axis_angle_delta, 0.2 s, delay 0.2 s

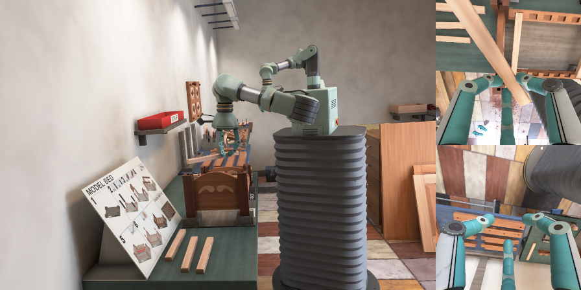R 363 -321 341, 0 0 -100, 0 100 0, 52, tips 0 -34 147, 29 17 147, -30 17 147. L 229 599 266, 7 2 -100, 80 -60 5, 22, tips 0 22 147, 13 -11 145, -13 -11 145. Base. Camera -304 1671 506, 46 -87 -17, -89 -45 -8

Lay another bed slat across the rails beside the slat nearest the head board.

right position: 0.0 0.0 0.0; rotation: 1.00 -0.10 0.02 0.1; gripper: 5.2; thumb: 0.0 0.0 0.0; index: 0.0 0.0 0.0; middle: 0.0 0.0 0.0
left position: 1.6 -5.9 -8.6; rotation: 0.05 -0.01 -1.00 26.1; gripper: 0.7; thumb: 0.0 -1.0 -0.4; index: -0.4 0.6 -0.2; middle: 0.5 0.6 -0.3
base: 0.0 0.0 0.0
